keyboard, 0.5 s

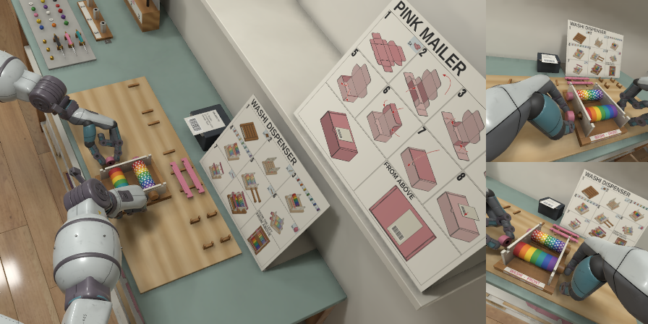R -126 1336 813, -8 99 15, 88 0 47, 8, tips 21 38 153, 24 78 155, 8 54 93. L -201 1333 997, 31 73 -61, -89 -1 -46, 10, tips 22 -37 153, 23 -79 155, 9 -55 79. Base. Camera 1388, 12 79 61, 99 -16 0

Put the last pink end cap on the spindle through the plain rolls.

R> x1 L> d1 f3 s2 k1 x10 thumb 0 9 2 index -2 -8 2
